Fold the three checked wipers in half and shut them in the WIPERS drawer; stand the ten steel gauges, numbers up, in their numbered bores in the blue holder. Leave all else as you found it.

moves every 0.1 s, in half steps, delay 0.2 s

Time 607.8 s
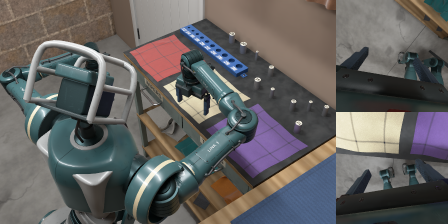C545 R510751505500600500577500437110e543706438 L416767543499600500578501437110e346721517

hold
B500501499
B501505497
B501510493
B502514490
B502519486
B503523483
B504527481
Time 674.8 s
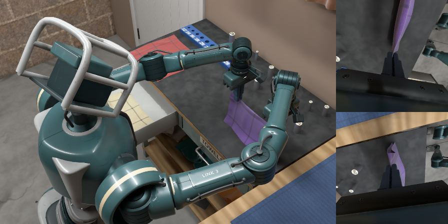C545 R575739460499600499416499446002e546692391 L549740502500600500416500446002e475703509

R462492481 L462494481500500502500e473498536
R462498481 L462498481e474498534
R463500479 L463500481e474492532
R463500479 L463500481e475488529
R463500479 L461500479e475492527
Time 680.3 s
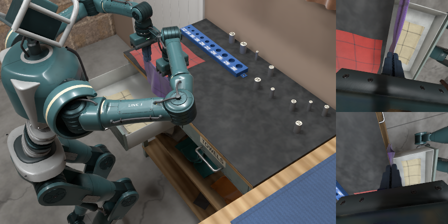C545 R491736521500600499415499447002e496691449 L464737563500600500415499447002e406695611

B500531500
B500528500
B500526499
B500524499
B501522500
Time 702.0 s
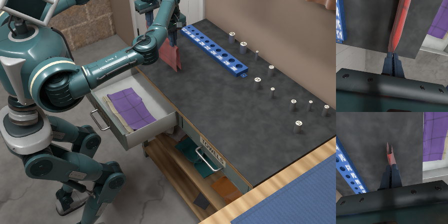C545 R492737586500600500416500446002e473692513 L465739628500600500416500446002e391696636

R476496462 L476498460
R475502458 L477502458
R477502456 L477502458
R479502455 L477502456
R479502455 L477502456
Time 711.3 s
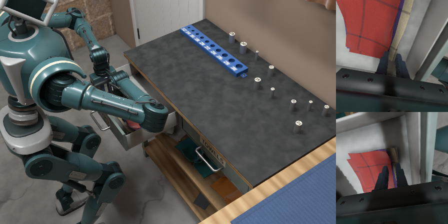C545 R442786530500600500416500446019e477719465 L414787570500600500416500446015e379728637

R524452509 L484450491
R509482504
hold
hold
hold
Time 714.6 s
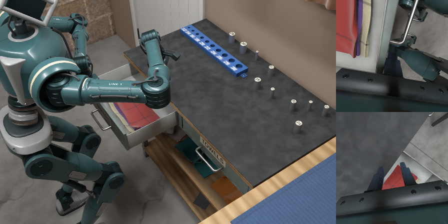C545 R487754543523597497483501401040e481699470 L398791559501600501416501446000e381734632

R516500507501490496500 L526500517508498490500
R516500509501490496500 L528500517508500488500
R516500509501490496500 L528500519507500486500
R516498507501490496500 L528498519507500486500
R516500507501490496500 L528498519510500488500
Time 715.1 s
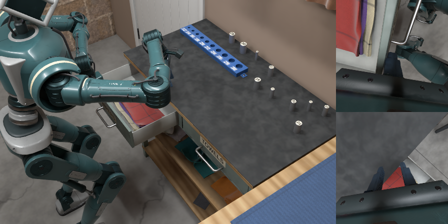C545 R491753545526596500493502400040e481699470 L404791563510599506416512446000e382732633

R518500509501490496500 L530500518510500488500
R518500509501488496500 L530500518509500486500
R516498509501488494500 L531500520507500486500
R518498509501490494500 L531500520507500486500
R518500509501488496500 L531498520509500486500
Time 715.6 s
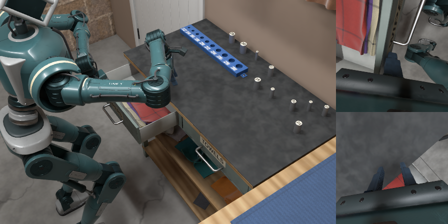C545 R495753547530595504503503400040e481698470 L412791568522597514419526448000e382731633

R518500509501488496500 L530498518509500486500
R518500509499488496500e500494500 L530498518509498486500
R516500509501488496500e500492502 L530500518509500484500
R516498509501488496500 L531500520509500484500
R518498509501490494500 L530500518509500486500
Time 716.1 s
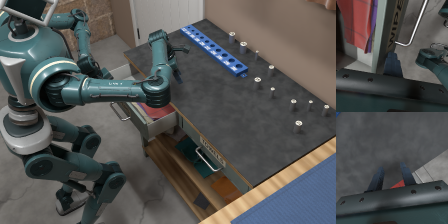C545 R500753550533594508514503401040e481698470 L420791573533592521423540450000e383730633

R518498511501490494500 L531498520509500486500e508492498
R518500511501488496500 L528498519509500486500e508492498
R518498509501488496500 L528498519509500486500e506494499
R518498509501488496500 L528500519509500486500
R518498509501488496500 L531500520509500486500
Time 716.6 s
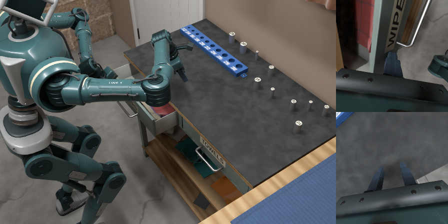C545 R505753552537592512524503403040e481697471 L428791578545584529429554454000e384728633

R518500509501488496500 L530500518507498486500
R516500509501488496500 L528498519508498488500
R516500509501490496500 L526498517508500490500
R516498509501490494500 L526498517506500491500
R516498509501490496500 L526500517506500491500
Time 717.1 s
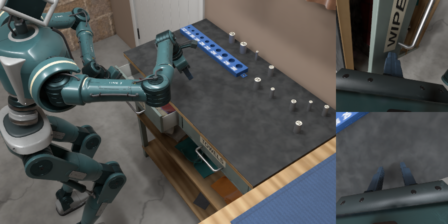C545 R509752554539591517535503406040e481698471 L435791583555576535436565459000e385728633

R516498507501490496500 L526500517506500491500
R516500507501490496500 L526500517504500491500
R514500507501490496500 L526500517504500491500
R514500509501490496500 L524500516505500493500e506494499
R514500507501490496500 L524498516505500493500e508492498
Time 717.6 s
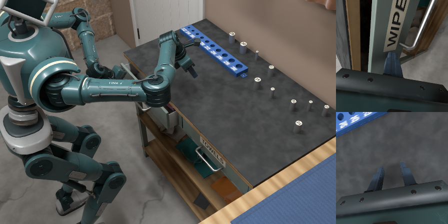C545 R513752556541589521543502410040e481698471 L442792587561570538442572462000e385728633

R514500507501490496500 L522498516505500493500
R514498507501490496500 L522498516505498493500
R514498507501492496500 L521500514505498493500
R511498506502492498500 L519500513505500493500
R507500503 L512500508503500495500
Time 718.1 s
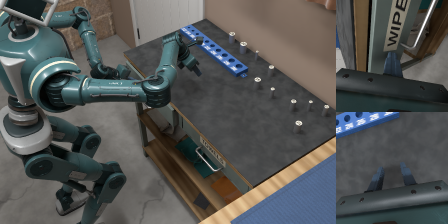C545 R517752559542587526552501414040e481699471 L448792591565564541446577465000e386727632

hold
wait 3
L502500502
L505500503
L507500505
L507500505
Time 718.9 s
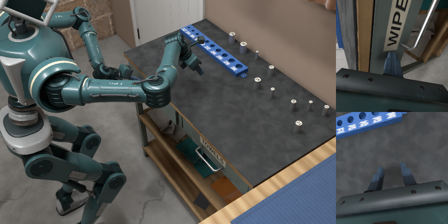C545 R518752559542587528554501416040e481699471 L450792592567561542448579467000e386727632

L507500505
L505500505
L507500505
L507500505
L507500505
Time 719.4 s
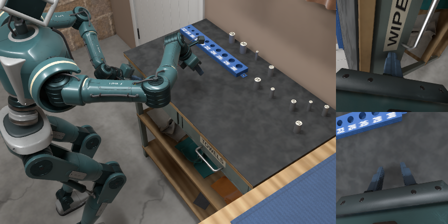C545 R518752559542587528554501416040e481699471 L451792593567562542448579466000e386727633

L505500503
L505500505
L507500505
L507500505
L507500505
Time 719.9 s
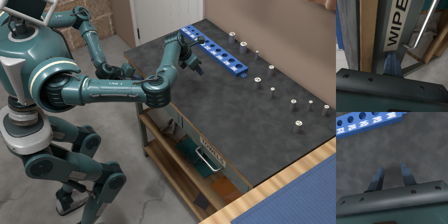C545 R518752559542587528554501416040e481699471 L453792594567562542448579467000e386727633

L509500506
L500500500500500500500
hold
hold
hold
hold
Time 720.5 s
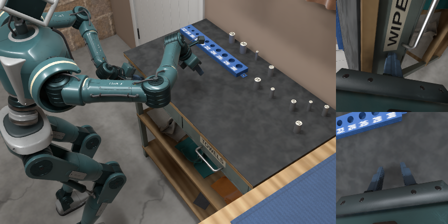C545 R518752559542587528554501416040e481699471 L453792594566562542448579466000e386727633

hold
L481482487502500500530
L460464475500500500500
L454462475496498503500
L458468486493496506500
L456476507489494508500
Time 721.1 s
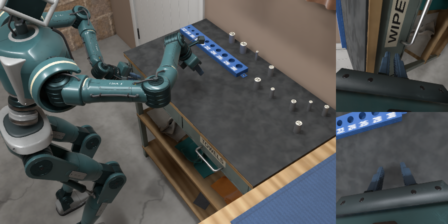C545 R518752559542587528554501416040e481699471 L447786590566562542448578466020e385726634

L449480529484492511500e455474540
L437484551480490512500e429464553
L430484567480490514500e404458560
L427484574480490514500e387454555
L429482573480488514500e383448546
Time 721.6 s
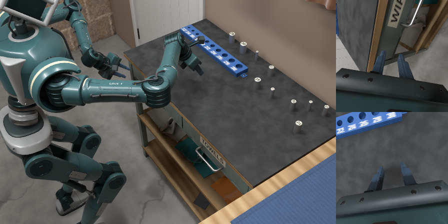C545 R518752559542587528554501416040e481699471 L432780599556574537443567451030e370719645

L434480566479486517500
L438478559479486518500
L442474555481484518500
L441472551481484518500
L444470548481484518500
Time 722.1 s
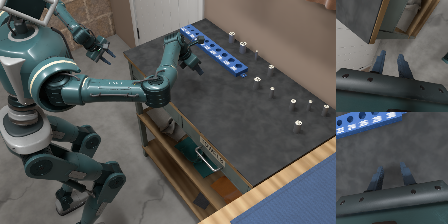C545 R518752559542587528554501416040e481699471 L414774617540588528442547433030e341706653

L446470548481484518500
L448468547481482518500
L452468544481484518500
L455468540481486518500
L458470537483486518500
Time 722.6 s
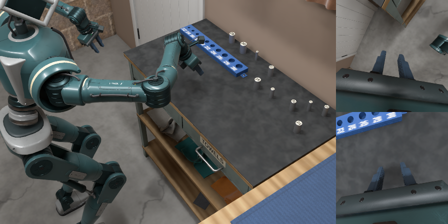C545 R518752559542587528554501416040e481699471 L400766629521596516447525419030e321700650

L462470536485486515500
L468472533486488513500
L479482518491492508500
L493494506
hold
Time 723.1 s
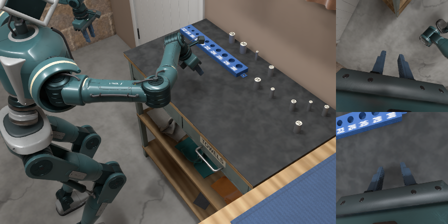C545 R518752559542587528554501416040e481699471 L391759638508600505455508411030e313698647

hold
B501500500
B510500500
B524499500
B535498501
B536498501
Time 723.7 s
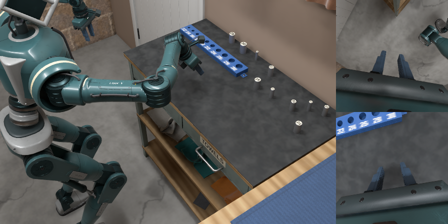C545 R520751560542586528554501416040e484699473 L393759639508600505455508411030e317698649

B526498500
hold
hold
B499500500
B501500500
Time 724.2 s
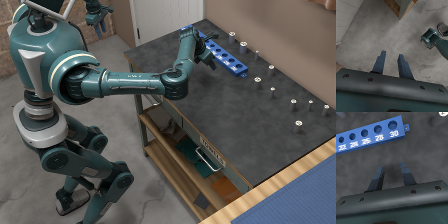C545 R532752567541587527554501416040e494699478 L405759645507600505455508411030e326698655

B504500500
B505500500
B506500500
B506500500
B507500500
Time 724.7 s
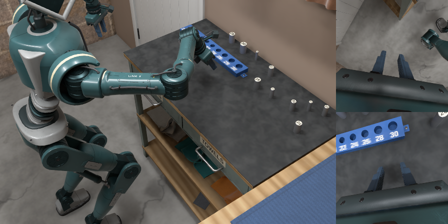C545 R533752567542587528554501416040e495699479 L406759646508600505455508411030e328698656

B508499501
B508499501
B509500500
B510500500
B510499500
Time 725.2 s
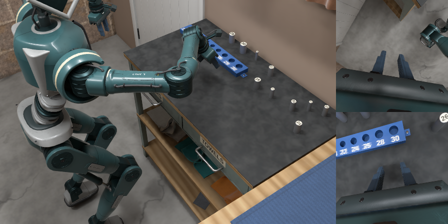C545 R536752570542587528554501416040e499699481 L409759648508600505455508411030e331698658

B510499500
B510500500
B511500500
B511499500
B511499500
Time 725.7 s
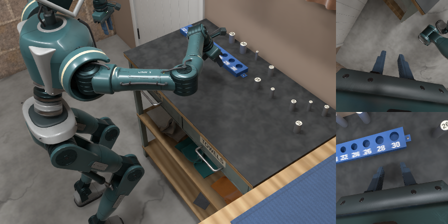C545 R541752572542587528554501416040e504699484 L414759651508600505455508411030e336698660

B511499500
B511500500
B511500500
B510499500
B510499500
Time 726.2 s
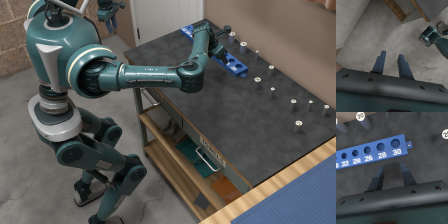C545 R546752575542587528554501416040e509699487 L419759654508600505455508411030e341698663

B510499501
B509500501
B508500500
B508500500
B507499500
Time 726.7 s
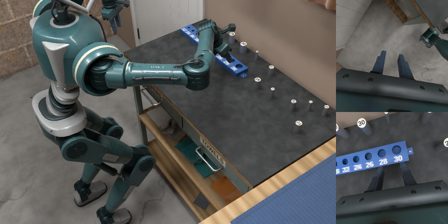C545 R551752578542587528554501416040e513699490 L423759656508600505455508411030e345698666

B506499500
B505500500
B505500500
B504500500
B503500500
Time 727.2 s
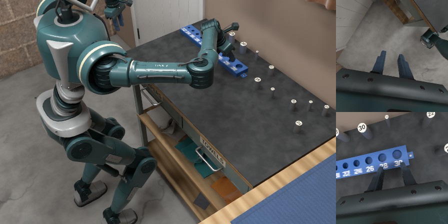C545 R553752580542587528554501416040e516699491 L426759658508600505455508411030e348698667

hold
hold
hold
hold
hold
hold
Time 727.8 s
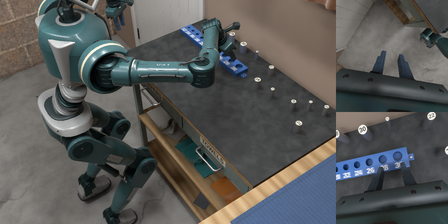C545 R554752580542587528554501416040e517699492 L427759658508600505455508411030e348698667

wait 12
R518496509503500495490
R538492519506498491500
R550490525506496489500
R550492525508496488500
R552494524509498486500
R552496526509498486500
R550500527507498486500
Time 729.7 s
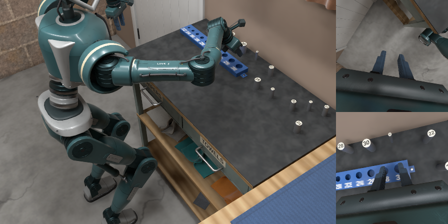C545 R565750585548581533556501417030e517700496 L427759658508600505455508411030e349698667

R546508525506500489500
R544520524506500491500
R541530522507500493500
R537536519505500493500
R530534516503500493500
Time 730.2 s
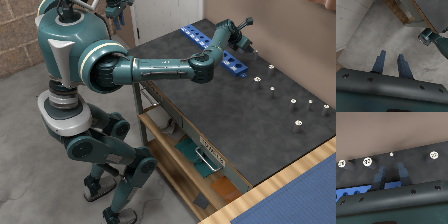C545 R578752592556574539557500418030e517704503 L427759658508600505455508411030e349698667

R516522511
hold
R500500500502500500500
hold
hold
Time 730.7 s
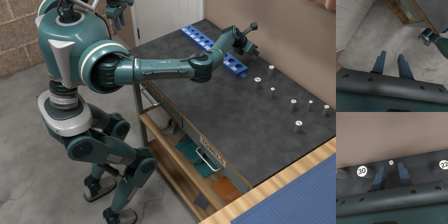C545 R583758595558571540557500418030e516707507 L427759658508600505455508411030e349698667

R505504503
R509510506
R512514508
R512514508
R512514510
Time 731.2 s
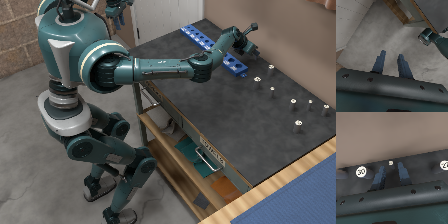C545 R584760596558571540557500418030e516708509 L427759658508600505455508411030e349698667

R512514510500500500490
R512514508
R509512506
R505508505
hold
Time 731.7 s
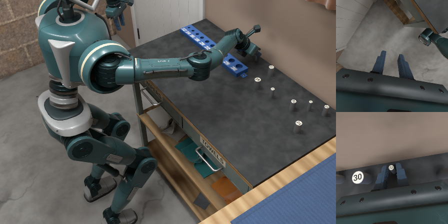C545 R587763598558571540557500418020e515710514 L427759658508600505455508411030e349698667

hold
R502500498500500500480
hold
R500500500
hold
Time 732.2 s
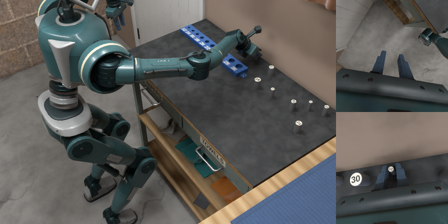C545 R588764598558571540557500418012e515711515 L427759658508600505455508411030e349698667

hold
hold
R500488500
R498476498
R491466494
R480466490
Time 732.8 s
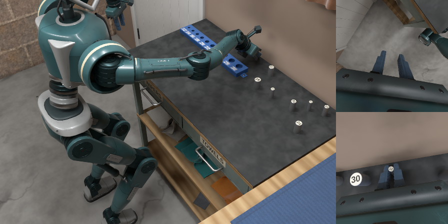C545 R588763598558571540557500418010e515709514 L427759658508600505455508411030e349698667

R464460485500498500500
R451460479
R445470482500496500500
R444482493
R438492506500494500500
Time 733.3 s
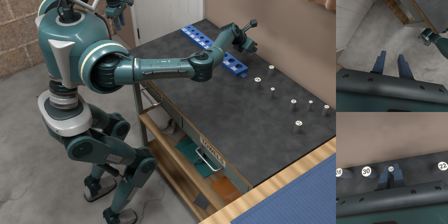C545 R579753594558570541558500418010e517704503 L427759658508600505455508411030e349698667

R433492520500494500500
R429494531498494500500
R427496541498494500500
R430498547500492502500
R435498552500492502500
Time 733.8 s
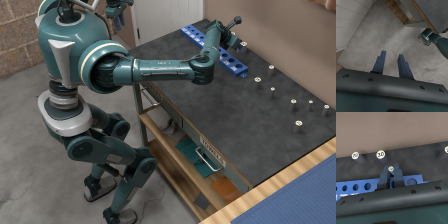C545 R562750599556571544562499421010e517703502 L427759658508600505455508411030e349698667

R444500556500492500500
R451500559500492500500
R453502560500492500500
R453500562500490500500
R453502562500490500500
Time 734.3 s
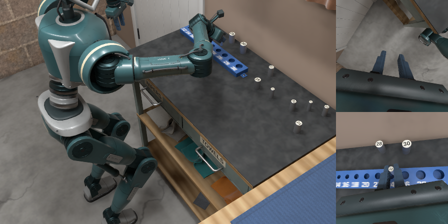C545 R546750613552571547567500426010e516703514 L427759658508600505455508411030e349698667

R453502562500490500500
R452502565500492500500
R454502564502492500500
R456502564502490500500
R456502564500490500500
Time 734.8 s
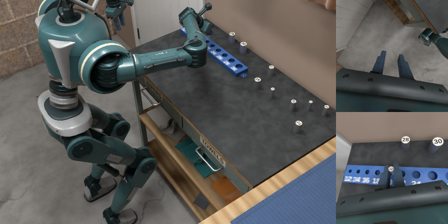C545 R534751630548571551573500432010e511704529 L427759658508600505455508411030e349698667

R456504564500490500500
R457504562500492500500
R460504565500492500500
R461506569502492500500
R462508567502490500500
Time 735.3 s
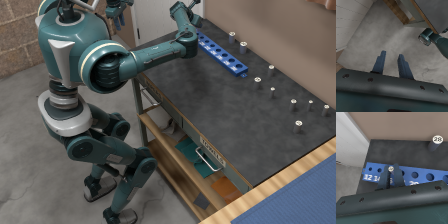C545 R522752647544571555579500438010e503705544 L427759658508600505455508411030e349698667

R467510560500490500500
R477510546500492500500
R484512530
R491516514
R495520507500498500500
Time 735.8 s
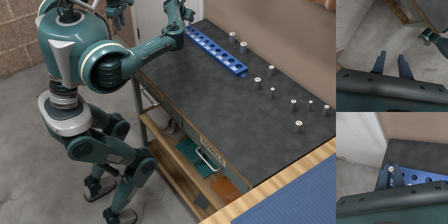C545 R514754663539571559583500444010e492707556 L427759658508600505455508411030e349698667

R498514502
hold
hold
hold
hold
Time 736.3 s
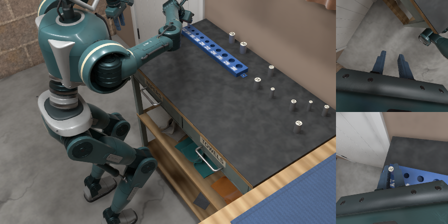C545 R513757664539571559584500445010e490709557 L427759658508600505455508411030e349698667

R502500502
R502502502
R500504502
R500504500
R500504500
hold
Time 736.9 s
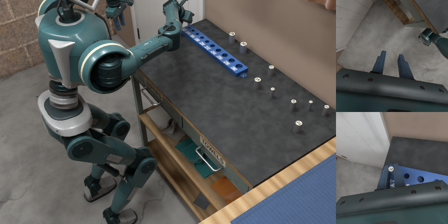C545 R513758664539571559584500445010e490709558 L427759658508600505455508411030e349698667

R500504500
hold
R500504500
R500504500
R500506500
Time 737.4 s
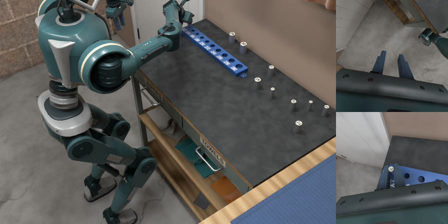C545 R513759664539571559584500445010e490710558 L427759658508600505455508411030e349698667

R500508500
R500508500
R500506500
R500506500
R500506500
